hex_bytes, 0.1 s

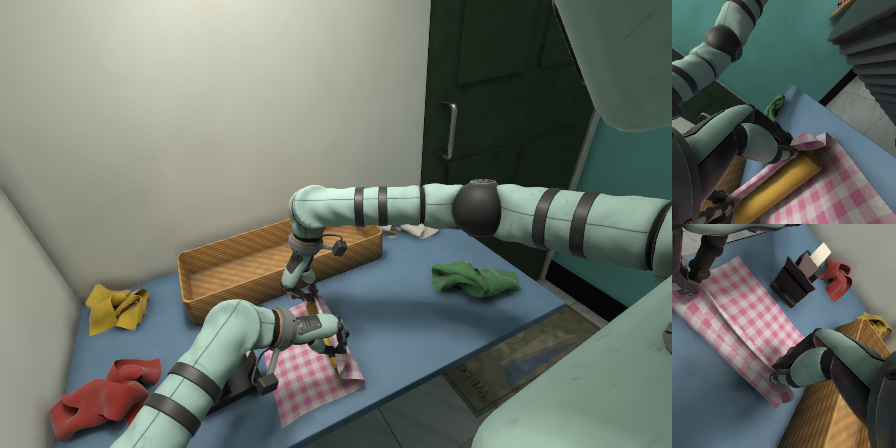R -96 527 521, 30 94 13, -86 33 -40, 0, tips 12 32 106, 18 42 105, 4 40 105. L -37 527 388, 30 94 13, -86 33 -40, 0, tips 13 -32 105, 19 -41 105, 5 -40 106. Base. Camera 1370, -5 56 83, 100 8 0

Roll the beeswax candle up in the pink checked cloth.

7FA82F7FD81F7ED807FFA8008008008008008008008008008048327FA82B80B7FEFF1800800800800800800800800800800800800
